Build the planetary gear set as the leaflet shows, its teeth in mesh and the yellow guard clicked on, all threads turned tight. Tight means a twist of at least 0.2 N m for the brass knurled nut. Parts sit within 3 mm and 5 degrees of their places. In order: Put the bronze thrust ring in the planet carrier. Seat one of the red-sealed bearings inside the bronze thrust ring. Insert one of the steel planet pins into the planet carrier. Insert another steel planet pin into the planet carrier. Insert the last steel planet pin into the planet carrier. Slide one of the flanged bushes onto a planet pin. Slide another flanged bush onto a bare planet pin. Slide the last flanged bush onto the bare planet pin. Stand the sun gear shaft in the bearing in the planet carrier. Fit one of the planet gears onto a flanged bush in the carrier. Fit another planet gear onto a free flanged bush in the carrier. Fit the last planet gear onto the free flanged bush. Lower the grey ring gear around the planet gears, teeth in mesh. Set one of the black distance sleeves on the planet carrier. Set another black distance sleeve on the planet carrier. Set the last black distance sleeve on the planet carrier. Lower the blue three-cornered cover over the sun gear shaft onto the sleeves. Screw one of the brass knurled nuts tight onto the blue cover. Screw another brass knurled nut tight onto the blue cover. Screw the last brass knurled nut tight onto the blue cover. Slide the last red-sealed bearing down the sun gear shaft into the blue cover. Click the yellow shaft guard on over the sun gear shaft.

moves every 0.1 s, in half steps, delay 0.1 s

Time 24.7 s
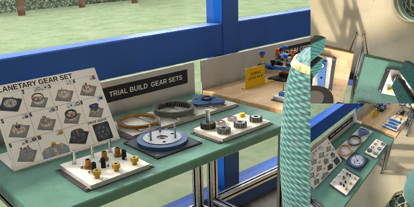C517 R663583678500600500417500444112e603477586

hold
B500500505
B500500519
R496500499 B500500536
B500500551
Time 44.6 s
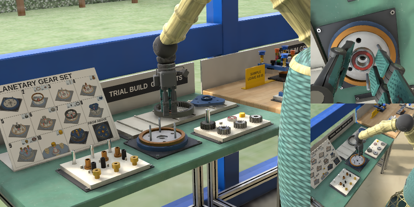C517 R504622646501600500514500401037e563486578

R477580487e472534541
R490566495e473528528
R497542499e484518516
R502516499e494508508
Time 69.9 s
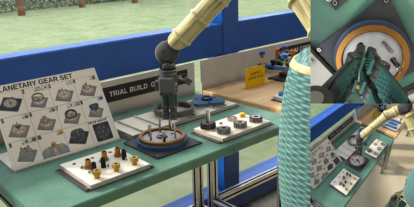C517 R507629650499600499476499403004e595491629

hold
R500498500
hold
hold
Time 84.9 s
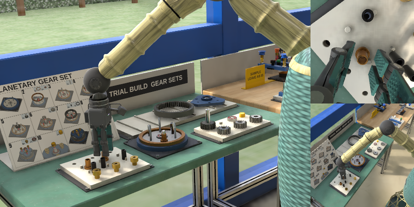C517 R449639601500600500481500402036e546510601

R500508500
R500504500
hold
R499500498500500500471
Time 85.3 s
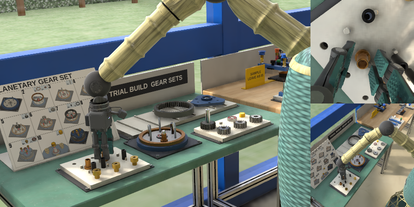C517 R449641601500600500481500402036e546511601

hold
hold
hold
hold
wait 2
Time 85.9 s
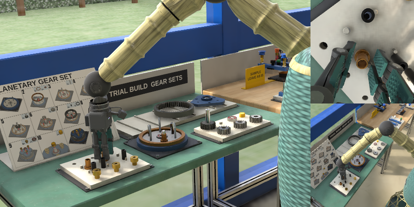C517 R449641601500600500481500402026e545511601

hold
hold
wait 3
R501500497
hold
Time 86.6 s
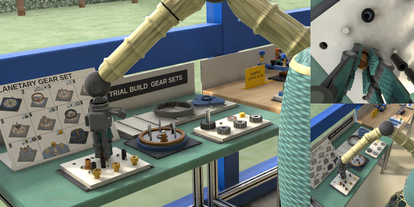C517 R449641601500600500481500402013e545511601

hold
hold
R500488500
R501476502
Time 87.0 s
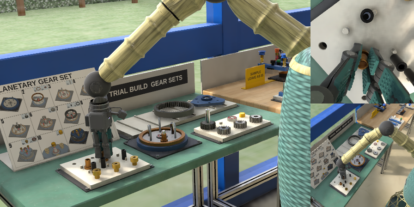C517 R449641601500600500481500402013e545511601

R507464508
R518458521500498500500
R536456545
R553460564500496500500e557468544
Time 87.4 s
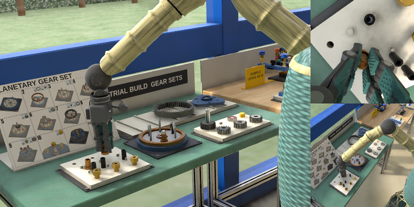C517 R451634603500600500482500402013e549507601

R563464576500494500500e565472554
R564468578499494498500e563474551
R564472578499494498500e560478547
R565474582e564480546
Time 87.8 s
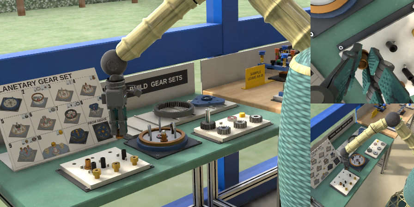C517 R464627619499600500486499401013e563500612

R568480583502496499500e565484548
R568482583502494499500e564488546
R563498574499494498500
R556512566499496498500
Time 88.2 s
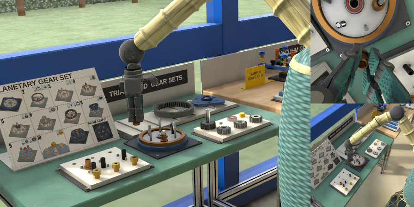C517 R478622636499600500490500401013e577497622

R537520547
R519520525
R507514508502498499500
hold
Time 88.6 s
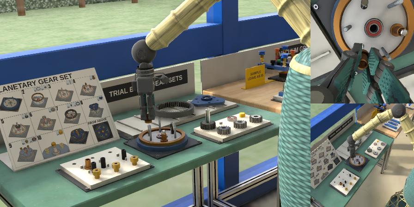C517 R487626647500600499491499400013e583498629

hold
hold
R499504498
R499510498
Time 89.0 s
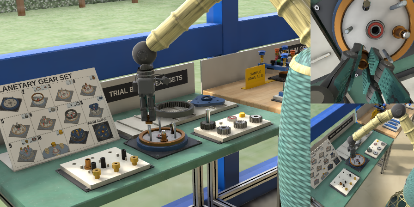C517 R487626647500600500492500400013e583498629

R499514498
R500516500
R499522498
R499530498
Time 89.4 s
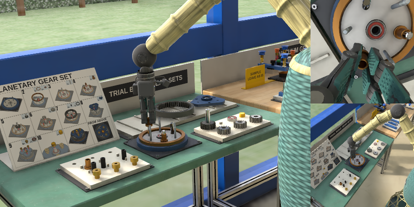C517 R487629647500600500492500400013e581499629

R500534500
R500534500
R500528500
R500520500
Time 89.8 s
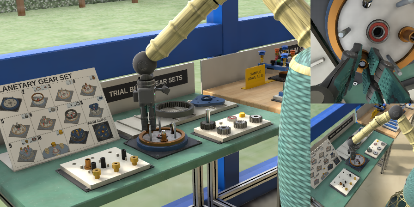C517 R487636647500600500492500400013e578502630

hold
hold
hold
hold
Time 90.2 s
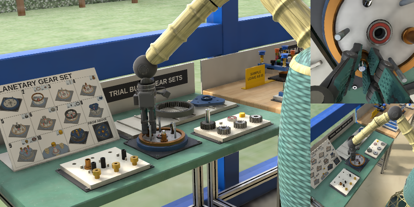C517 R487639647500600500492500400013e577503631

R500502500500500500512
hold
hold
hold
R499492498
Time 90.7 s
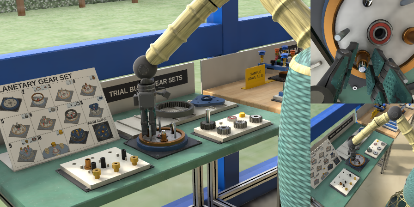C517 R487639647500600500492500400026e577503631

R499478498
R499456496e520482497
R496430493500502500500e528472490
R485426480500506500510e516470478
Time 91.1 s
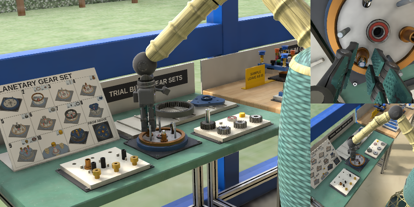C517 R487634647500600500492500400026e579501630

R467440458500510500500
R451466441500514500500
R438484428500518500500
R435496418500520500500
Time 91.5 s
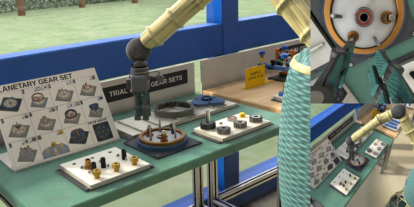C517 R480622639500600500485500401036e578496623

R434500415500520500500
R432504417500520500500
R433506419500520500500e442516446
R435510418500520500500
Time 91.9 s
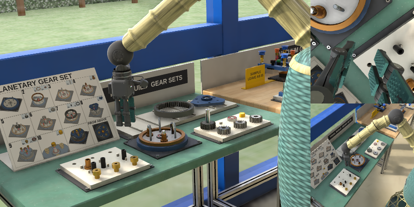C517 R466621621500600500470500405036e565496609

R435512418498520501500
R432512417499520503500
R432514417501520502500
R439520424500520500500
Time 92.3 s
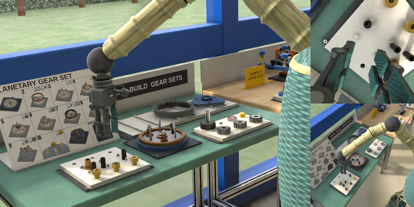C517 R451624603500600500456500410036e552501596

R442524429500518500500
R454526446501514502500
R474526467499508503500e478524491
R489516487499504503500e492516515
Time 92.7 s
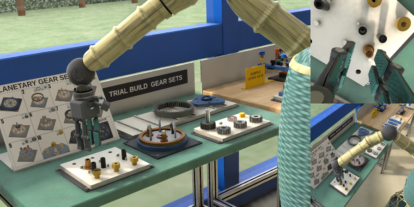C517 R439629588501600500445501417036e541508583

R497506497
hold
R501500496
R503500501
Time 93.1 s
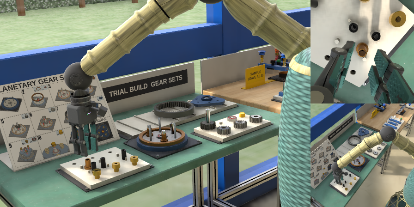C517 R438631586500600500443500418036e540510585

R501504504
R501508502
R502518499
R502528499
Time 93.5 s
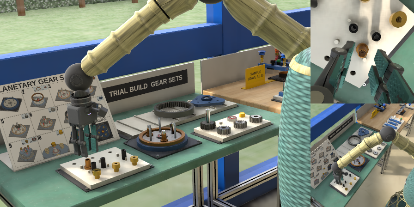C517 R438632587500600500443500418036e540510585

R502532499
R500530500
R500526500
R500518500
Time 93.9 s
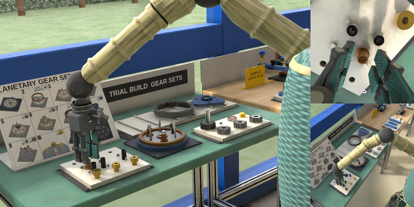C517 R438638587500600500443500418036e538513585

R500510500
R500504500
R500502500
R500500500500500500471
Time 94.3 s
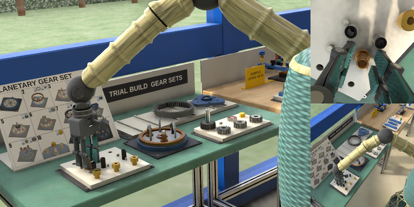C517 R438641587500600500443500418036e537514585

hold
hold
hold
hold
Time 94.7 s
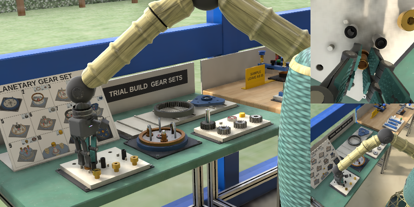C517 R438641587500600500443500418014e537515585

hold
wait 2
R500488500
R502474499
R506458504
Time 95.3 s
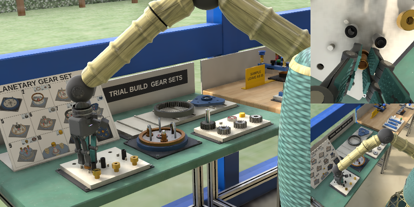C517 R438640587500600500443500418013e537514585

R514450510500498500500
R536452532499492498500
R558458554499488498500e553456545
R573464566500486500500e563454557
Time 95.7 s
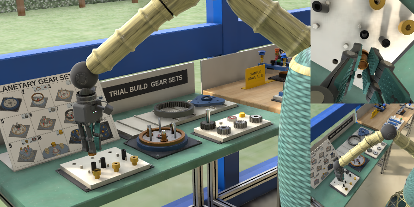C517 R443630592500600500446500416013e543508587

R578466569500484500500
R580470568499484498500
R580474570499486498500
R582476574501486497500
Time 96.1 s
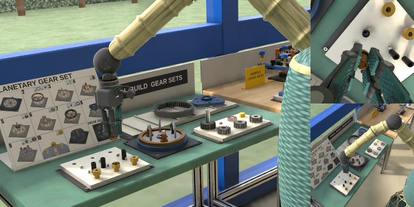C517 R460623606499600499456499410013e557498599

R582476576501484497500
R581478572500484500500e576478557
R581482572500484500500e578482558
R582486576499484498500e575486555
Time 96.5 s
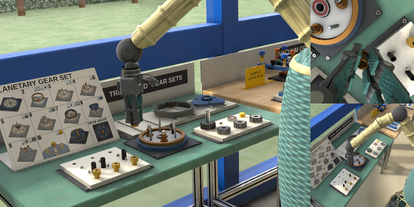C517 R478619622499600500467499406013e573492611

R582492574501484497500e572490550
R581506572502484499500
R578520569500486500500
R575528568499486498500
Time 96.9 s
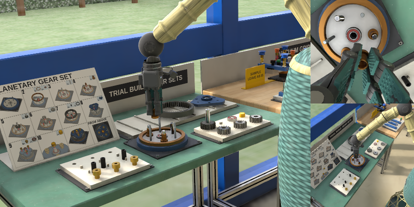C517 R495619638499600500479500402013e590489622

R566532560501488497500
R545532540502492499500
R521524518500496500500
R509514508
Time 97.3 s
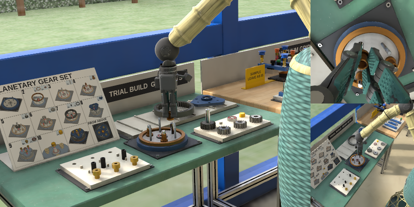C517 R507625650500600499486499401013e599491631

hold
R499498498502500499500
hold
hold
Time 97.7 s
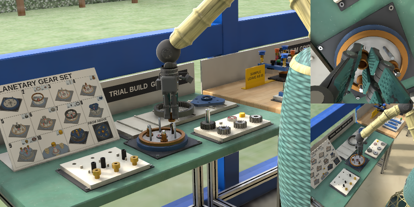C517 R508626650500600500486500401013e599492632

R500500500
hold
R500502500
R500508500e504508511
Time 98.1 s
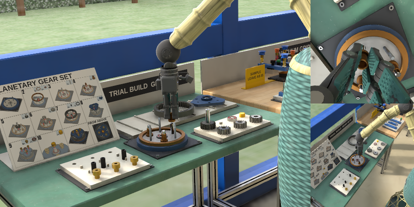C517 R508627650500600500486500401013e599492632

R500512500499500503500e502510512
R500514500e498506507
R499518498e491506505
R499526498e487510504
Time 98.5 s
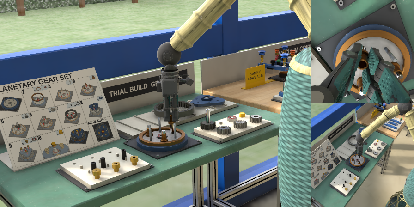C517 R508629650499600499486499401013e599493634

R500534500e483514506
R500536500e481514506
R501530497e483512506
R501524497e487510504
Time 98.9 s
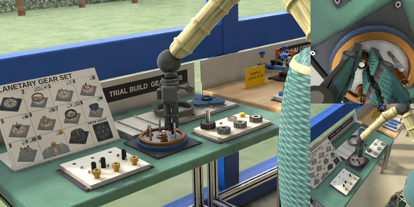C517 R508637650499600499486499401013e595496635

R500514500e492506503
Re496502501
hold
hold
hold
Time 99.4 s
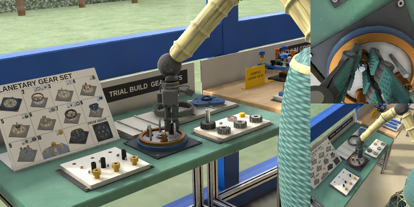C517 R508639650499600499486499401013e593497635

R500502500500500500512
hold
hold
hold
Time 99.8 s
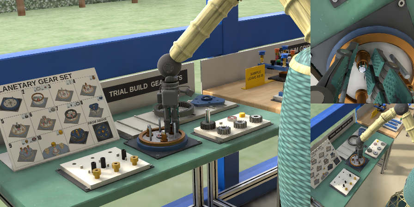C517 R508639650499600499486499401026e593498636

R499490498
R500478500
R504460501500498500500
R512442504500496500500
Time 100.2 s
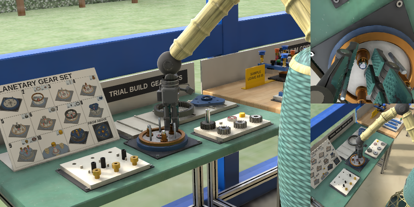C517 R508636650499600499487499401026e594497635

R534438514502490499509
R565446529502480499500e590482516
R587458539499474498500
R595466544497472499500
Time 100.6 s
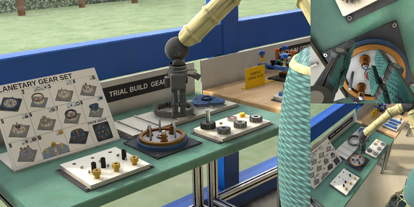C517 R518624655499600500497500400035e608492635

R594472542499472498500
R591478539501472497500
R574488532501478497500e585512520
R550502523499486498500e556514517
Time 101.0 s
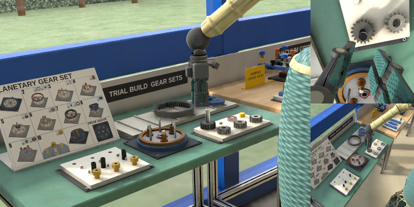C517 R538618664499600500518500402035e632492641

R525508513499492498500
R508504504
hold
hold
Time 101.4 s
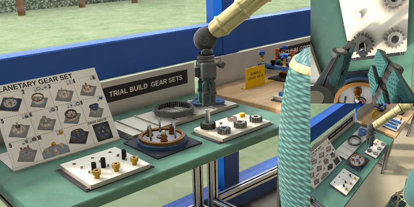C517 R543619666500600499523499403035e640494643

hold
R500510500
R499520498500502500500
R499532498
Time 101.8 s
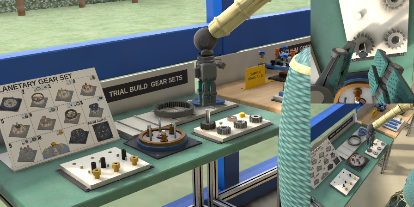C517 R543621666500600500523500403035e639494644

R499538498
R499538498
R501534497
R502526499
